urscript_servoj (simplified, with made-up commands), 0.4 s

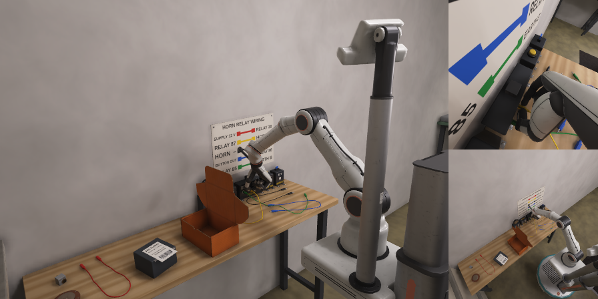R joints -2 40 84 -38 52 95, 774 -17 40, 23 35 -91, 11 -93 -34, 0, tips 23 51 154, 26 81 157, 9 64 89, -14 61 79, -31 60 72. Torso joints 480. Base. Camera -528 894 761, 83 -48 -28, -51 -86 -5
servoj([-0.0264, 0.7003, 1.4638, -0.6588, 0.8995, 1.6517])
rq_move(254)
set_thumb([0.023, 0.051, 0.154])
set_index([0.026, 0.081, 0.157])
set_middle([0.009, 0.064, 0.089])
set_ring([-0.014, 0.061, 0.079])
set_little([-0.031, 0.060, 0.072])
set_torso([0.480])
set_base([0.000, 0.000, 0.0000])

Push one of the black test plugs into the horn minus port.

servoj([-0.0263, 0.7002, 1.4649, -0.6590, 0.8986, 1.6523])
rq_move(236)
set_thumb([0.024, 0.045, 0.154])
set_index([0.026, 0.089, 0.157])
set_middle([0.008, 0.063, 0.102])
set_ring([-0.014, 0.059, 0.089])
set_little([-0.031, 0.057, 0.080])
set_base([0.000, 0.000, -0.0002])
